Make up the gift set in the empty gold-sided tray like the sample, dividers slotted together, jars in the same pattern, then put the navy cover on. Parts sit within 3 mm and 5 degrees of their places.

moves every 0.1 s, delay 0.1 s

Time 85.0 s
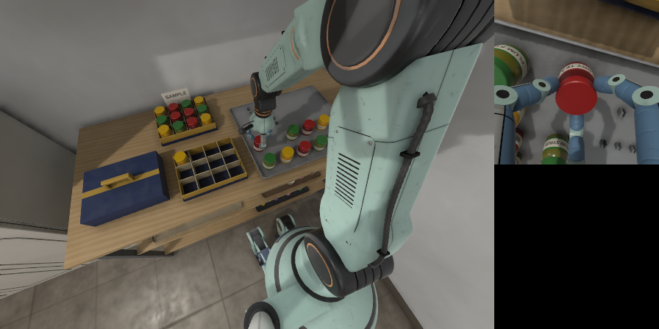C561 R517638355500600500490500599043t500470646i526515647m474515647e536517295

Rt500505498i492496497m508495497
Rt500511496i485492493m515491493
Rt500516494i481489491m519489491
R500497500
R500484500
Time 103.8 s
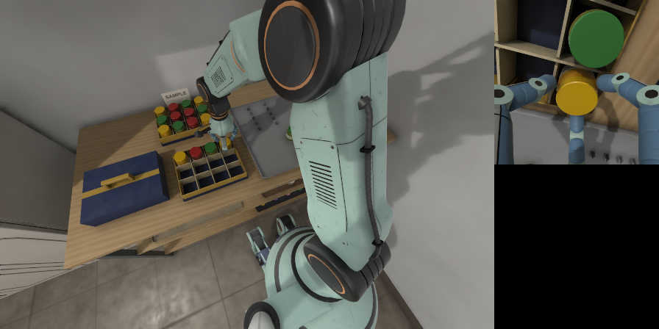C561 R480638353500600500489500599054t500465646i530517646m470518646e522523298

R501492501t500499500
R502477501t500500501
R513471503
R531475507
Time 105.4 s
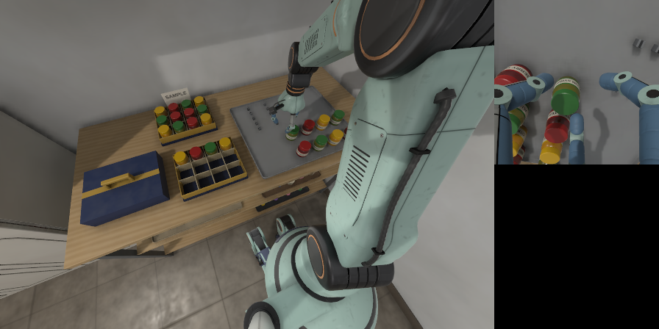C561 R545627368500600500489500599058t500463647i532518647m468519646e545516296

R517511505
R507506502
hold
hold
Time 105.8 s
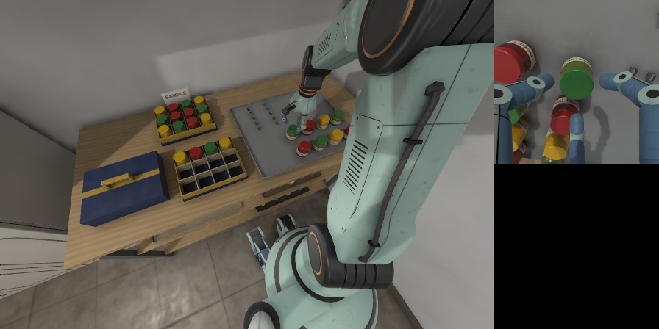C561 R554631370500600500489500599058t500463647i532518647m468519646e548518300

hold
R500511500t500505500i495497500m504498501
R500520500
R500520500t500505500i495497500m504497500
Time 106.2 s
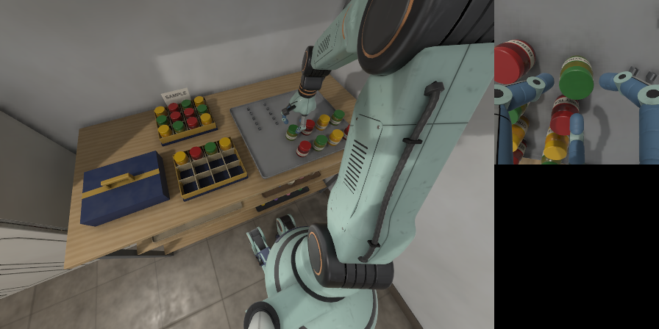C561 R554632370500600500489500599056t500464647i531518647m469518647e548519301

R500512500t500505500i495497500m505497500
R500505500501500501500t500505500i495497500m505497500
R499502499t500505500i495497500m505497500
R500501500500500500500t500502499i498499499m502499499
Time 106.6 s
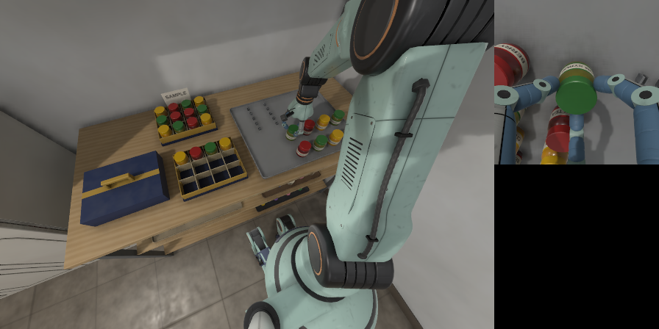C561 R554638370500600500489500599043t500470647i526515647m474515647e548521303

R500501500t500507497i491494496m509494496
Rt500512495i484490492m516490492
R500500500t500516494i480488490m520488490
Rm520489491
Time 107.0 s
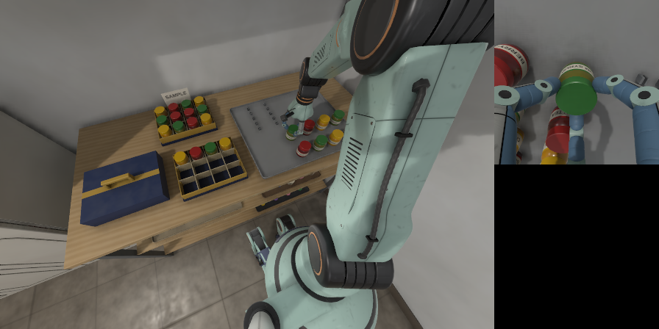C561 R554638370500600500489500599041t500472646i524514647m475514646e548521303

R500497500
R500485500
R499471500
R496460498
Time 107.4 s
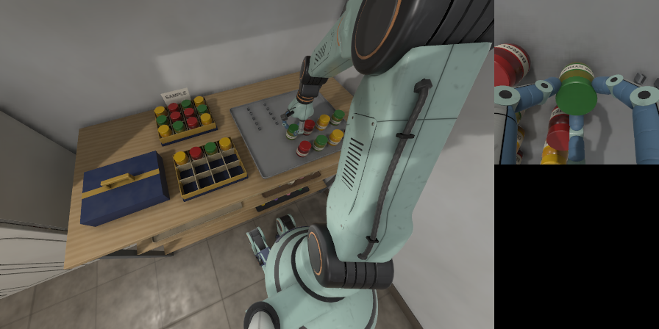C561 R554636370500600500489500599040t500472646i524514646m475514646e548520302

R489456495
R474466489
R460481483
R453492479
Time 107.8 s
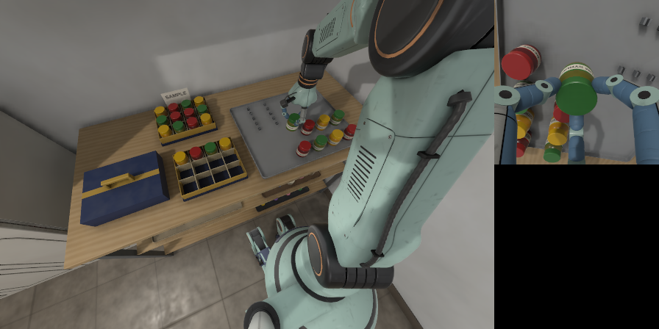C561 R548620368500600500489499599040t500472646i524514646m475514646e546514292

R451497477
R451500478
R452500478
R451500478
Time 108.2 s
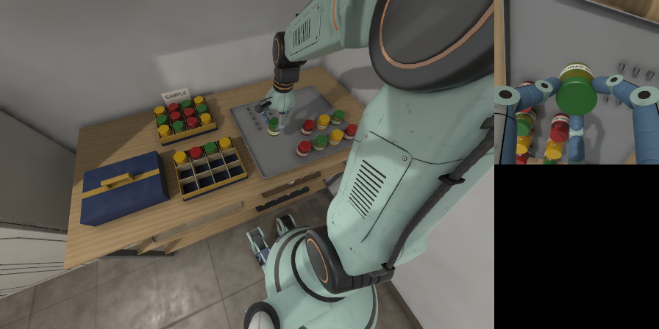C561 R530618359500600500489500599040t500472646i524514646m475514646e542511285

R452500479500500500500
R451500478
R451499478
R450499478
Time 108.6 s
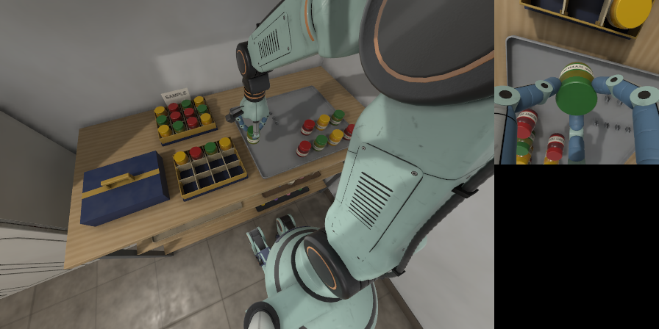C561 R509618350501600500489500599040t500472646i524514646m475514646e538511282

R451500479
R451500478
R452500478
R451500478
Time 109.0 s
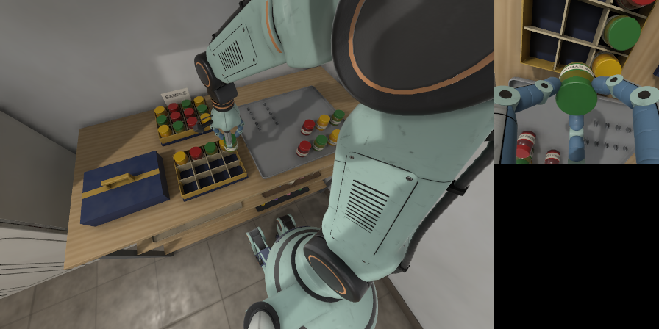C561 R485618340501600500489500599040t500472646i524514646m475514646e532512282

R450500478
R451500479
R452500479
R454500479
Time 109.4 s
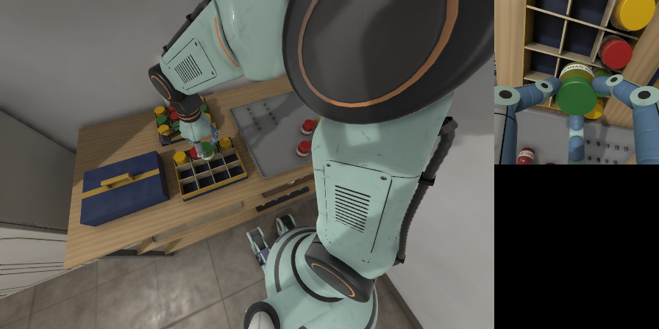C561 R464617330501600500489500599040t500472646i524514646m475514646e524515283

R458502481
R467507485
R477510490
R489507495
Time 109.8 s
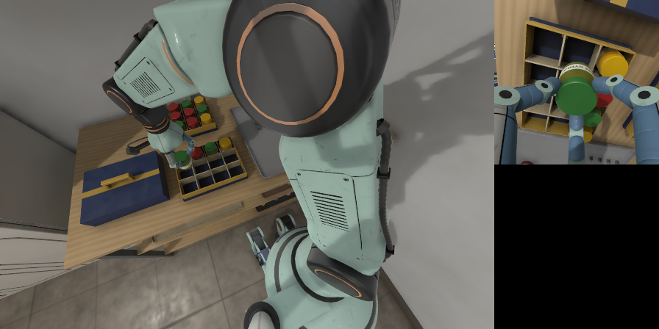C561 R447618323501600500489500599040t500472646i524514646m475514646e513519284

hold
R500500500
hold
R500502500
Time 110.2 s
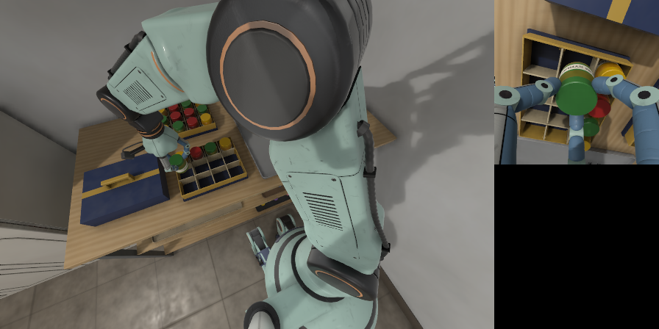C561 R443621321500600500489500599040t500472646i524514646m475514646e511521285

R501514500499500501500
R502527500498500501500
R501533500
R500532500
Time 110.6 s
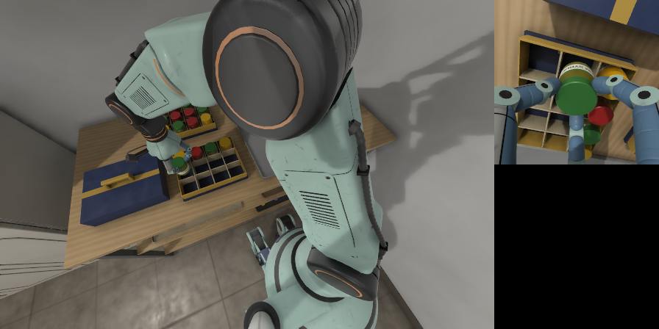C561 R443627321499600498489502599040t500472646i524514646m475514646e509522286

R500524500
R501515500
R501507500
hold
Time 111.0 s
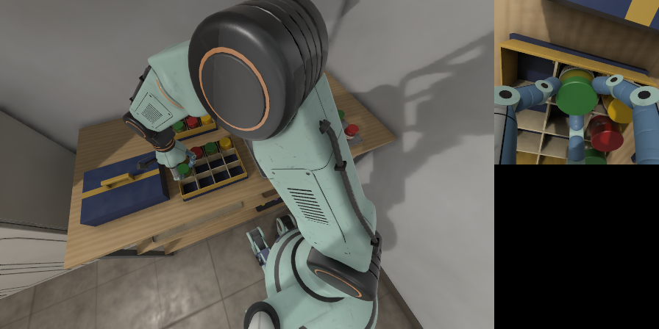C561 R443638321499600498489502599040t500472646i524514646m475514646e506526289

hold
Rt500512496i485492494m515493494
Rt500504499i495497499m505497499
Rt500499500i501500500m499500500
Rt500497500i503501500m497501500
Rt500495500i504502500m496502500
Rt500492500i507504500m493504500
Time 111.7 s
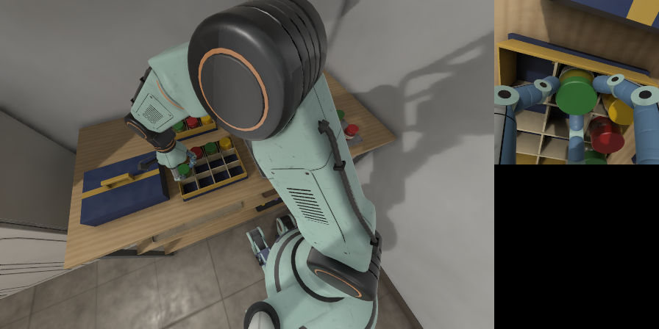C561 R443638321499600498489502599044t500470647i526514647m474515647e506526289

Rm495503500
Rt500496500i503503500
Rt500499500i501501500
hold
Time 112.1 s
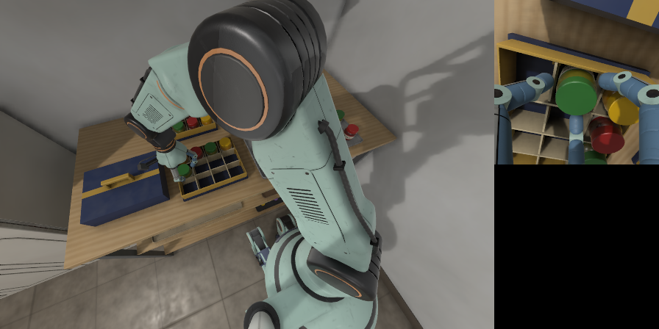C561 R443638321499600498489502599058t500463647i532518647m468518646e506526289

R500498500
R501485500
R504473501
R521472505
R538480509
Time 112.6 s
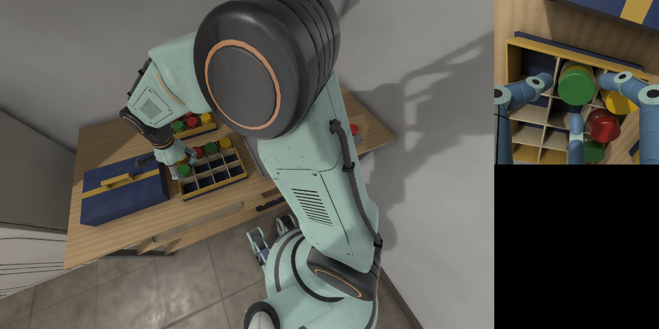C561 R444632321499600498489502599058t500463647i532518647m468518646e508523287

R550489512
R553497512
R553500512
R555500513
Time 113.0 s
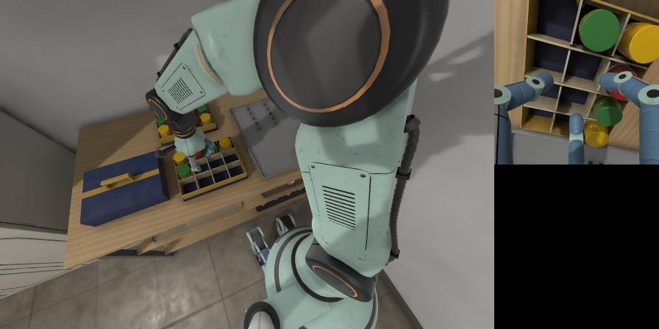C561 R463627326499600498489502599058t500463647i532518647m468518646e521516284

R554500513
R555500513
R554500512
R554500512
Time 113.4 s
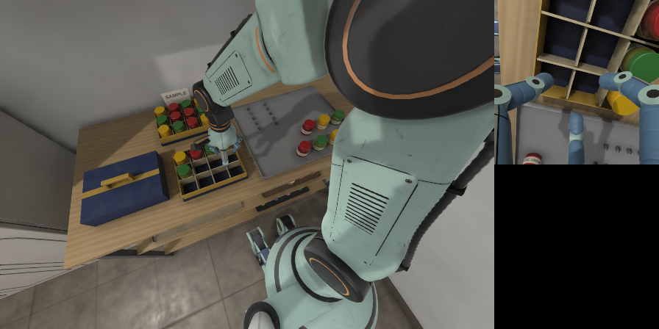C561 R487627331498600498489502599058t500463647i532518647m468518646e533511281

R555500513501500499500
R553500513
R554500513
R553501513
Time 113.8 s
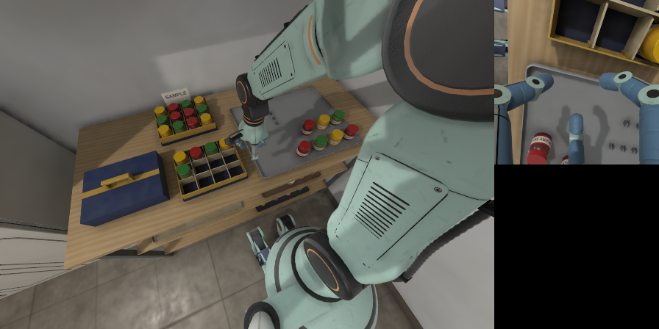C561 R507627335499600499489501599058t500463647i532518647m468518646e540509277

R555501513
R554500513
R554500513
R553501513
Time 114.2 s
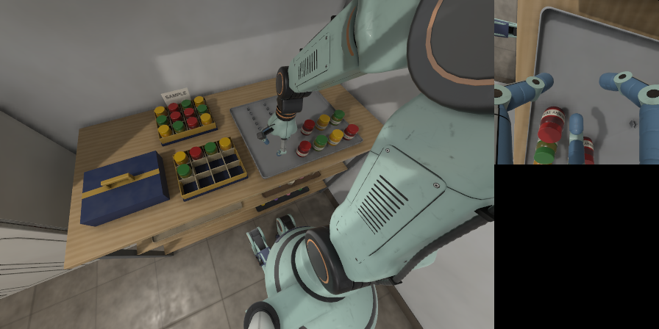C561 R534627341499600499489501599058t500463647i532518647m468518646e544508276

R551501513
R547502513
R537507510
R525512507
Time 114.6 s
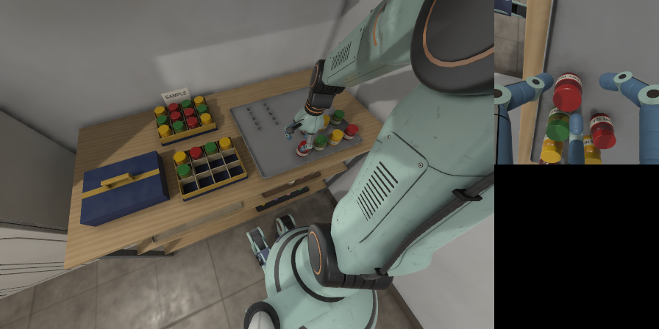C561 R553627346499600499489501599058t500463647i532518647m468518646e547509281

R513509503
R504503501501500499500
hold
hold
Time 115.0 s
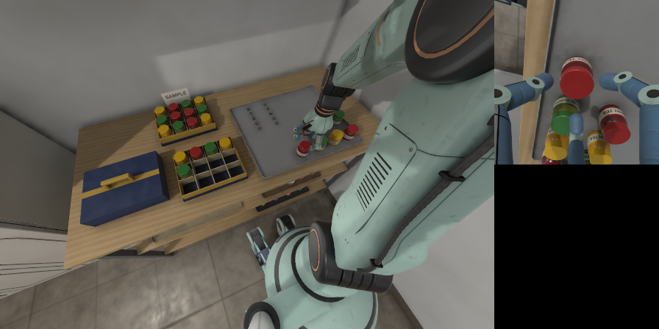C561 R563631348500600500489500599058t500463647i532518647m468518646e549511285

R500511501t500505500i495497500m504498500
R500521501
R500520500t500505500m504498500
R500513500t500505500i495497500m504498500
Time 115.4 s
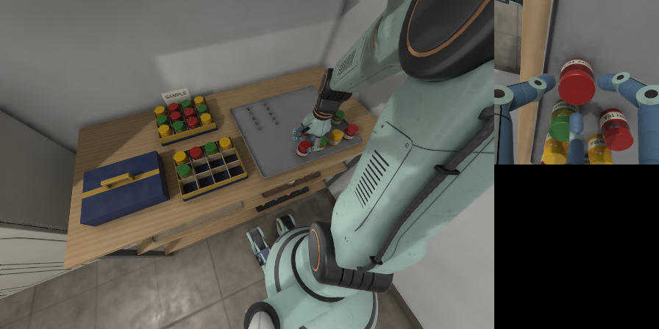C561 R563635348500600500489500599052t500466647i529517647m470517646e549512288

Rt500505500i495497500m504498500
Rt500505500i495497500m504498500
R500500500t500501500i499500500m504498500
Rt500504499i495497498m504498499
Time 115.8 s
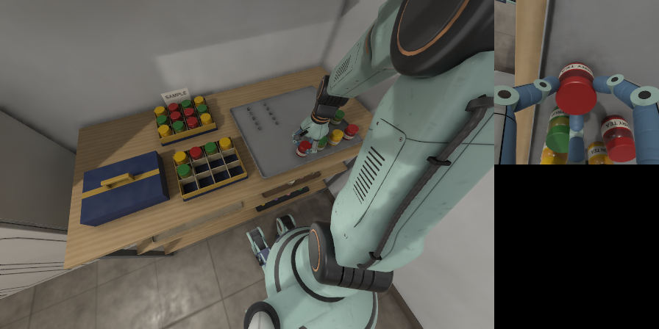C561 R563638348500600500489500599043t500471647i525514647m474515647e549513290

Rt500510496i488492494m512493495
Rt500516494i481488491m518490492
Ri480488490m519489491
R500498500t500515494
R500486500
R499472500i481489491
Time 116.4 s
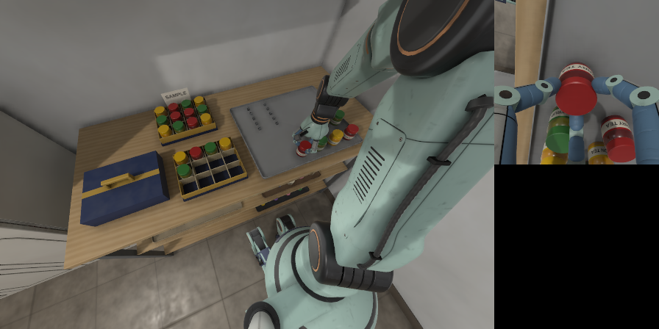C561 R563638348500600500489500599040t500472646i524514646m475514646e549513290

R496459499
R490456498
R474467495
R459481492
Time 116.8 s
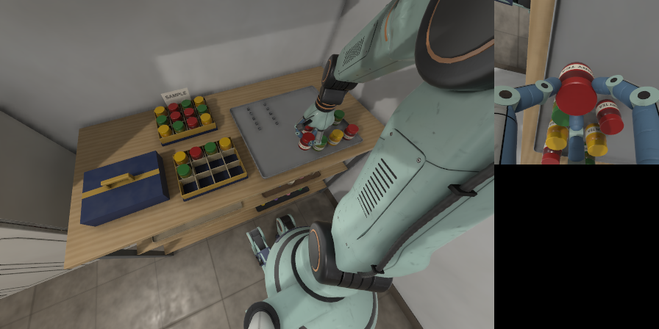C561 R562625348500600500489500599040t500473646i524514646m475514646e547509279

R451493490
R448497490
R449500489
R448500489
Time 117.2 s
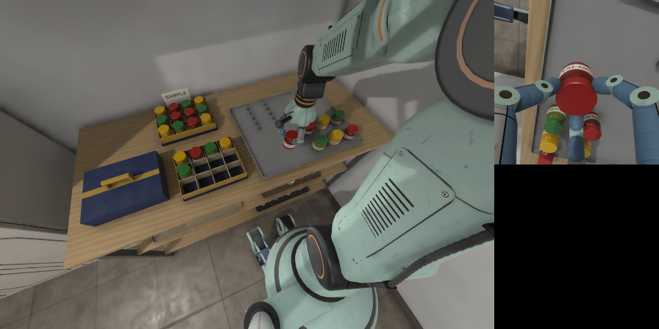C561 R541618344501600500489500599040t500473646i524514646m475514646e545507272

R447500489
R448500489
R448501489
R449501489
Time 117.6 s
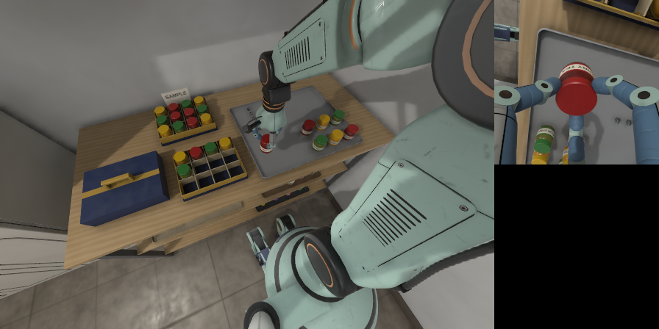C561 R518618339501600500489500599040t500473646i524514646m475514646e543507272

R447500489
R447500489
R447501489
R448501489
